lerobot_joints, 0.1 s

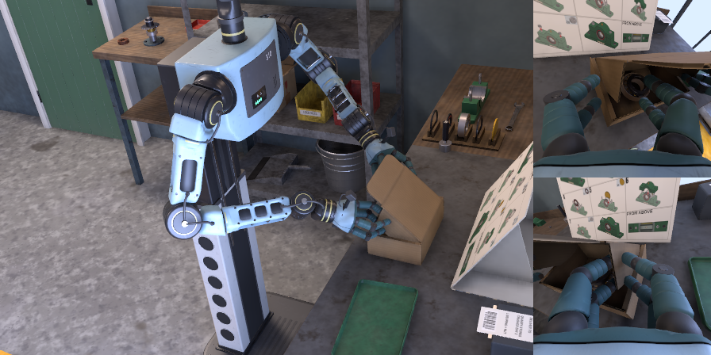R joints -11 31 -36 113 -29 -24 155, 467 -85 108, 86 38 -35, 31 -92 -23, 0, tips 18 -8 131, 19 6 131, -19 9 130, -19 -5 130. L joints -3 48 -41 119 -3 -25 148, 453 109 115, 74 -48 -47, -40 -88 26, 56, tips 18 36 132, 19 -37 131, -19 -39 131, -19 34 132. Torso joints 842. Base. Camera 909 -1330 1160, -44 71 -55, 88 45 -13
{"right_j1.pos": -10.6, "right_j2.pos": 31.1, "right_j3.pos": -36.3, "right_j4.pos": 113.2, "right_j5.pos": -29.5, "right_j6.pos": -24.1, "right_j7.pos": 155.3, "right_grip.pos": 0, "right_thumb_x.pos": 18.5, "right_thumb_y.pos": -8.0, "right_thumb_z.pos": 131.1, "right_index_x.pos": 18.6, "right_index_y.pos": 6.3, "right_index_z.pos": 130.9, "right_middle_x.pos": -18.6, "right_middle_y.pos": 9.3, "right_middle_z.pos": 129.6, "right_ring_x.pos": -18.6, "right_ring_y.pos": -5.4, "right_ring_z.pos": 129.9, "left_j1.pos": -3.2, "left_j2.pos": 48.5, "left_j3.pos": -40.9, "left_j4.pos": 119.4, "left_j5.pos": -3.3, "left_j6.pos": -25.0, "left_j7.pos": 147.5, "left_grip.pos": 50, "left_thumb_x.pos": 18.5, "left_thumb_y.pos": 35.8, "left_thumb_z.pos": 131.7, "left_index_x.pos": 18.6, "left_index_y.pos": -36.7, "left_index_z.pos": 131.0, "left_middle_x.pos": -18.6, "left_middle_y.pos": -38.9, "left_middle_z.pos": 130.8, "left_ring_x.pos": -18.6, "left_ring_y.pos": 33.6, "left_ring_z.pos": 131.6, "t1.pos": 842.5, "forward.pos": 0.0, "left.pos": 0.0, "turn_left.pos": 0.0}

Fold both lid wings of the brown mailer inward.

{"right_j1.pos": -10.7, "right_j2.pos": 31.1, "right_j3.pos": -36.3, "right_j4.pos": 113.2, "right_j5.pos": -29.7, "right_j6.pos": -23.6, "right_j7.pos": 155.2, "right_grip.pos": 0, "right_thumb_x.pos": 18.5, "right_thumb_y.pos": 6.2, "right_thumb_z.pos": 124.0, "right_index_x.pos": 18.6, "right_index_y.pos": -11.5, "right_index_z.pos": 122.4, "right_middle_x.pos": -18.6, "right_middle_y.pos": -4.2, "right_middle_z.pos": 124.2, "right_ring_x.pos": -18.6, "right_ring_y.pos": 12.6, "right_ring_z.pos": 118.9, "left_j1.pos": 13.5, "left_j2.pos": 61.8, "left_j3.pos": -52.6, "left_j4.pos": 122.0, "left_j5.pos": 24.1, "left_j6.pos": -27.4, "left_j7.pos": 139.4, "left_grip.pos": 89, "left_thumb_x.pos": 18.5, "left_thumb_y.pos": 58.3, "left_thumb_z.pos": 131.6, "left_index_x.pos": 18.6, "left_index_y.pos": -58.0, "left_index_z.pos": 130.8, "left_middle_x.pos": -18.6, "left_middle_y.pos": -58.7, "left_middle_z.pos": 131.0, "left_ring_x.pos": -18.6, "left_ring_y.pos": 58.3, "left_ring_z.pos": 131.2, "t1.pos": 842.5, "forward.pos": 0.1, "left.pos": -0.1, "turn_left.pos": 0.0}
